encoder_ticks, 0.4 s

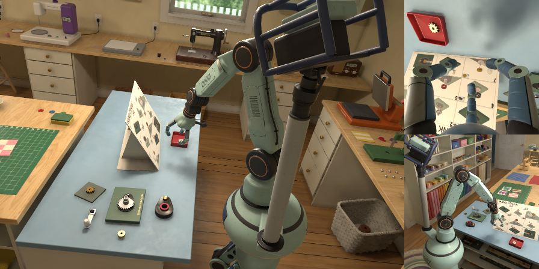R joints 31 13 127 23 17 -130, 395 -223 155, 32 -12 -94, 21 98 -5, 62, tips 0 -39 147, 34 19 146, -33 19 147. Torso joints 309. Base. Camera 76 924 958, 15 -82 -55, -96 -25 12
2404,2200,3495,2309,2236,567,62,0,-39,147,34,19,146,-33,19,147,309,0,0,2048

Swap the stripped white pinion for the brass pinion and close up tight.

2242,2090,3630,2486,2099,505,62,0,-39,147,34,19,146,-33,19,147,309,0,0,2048
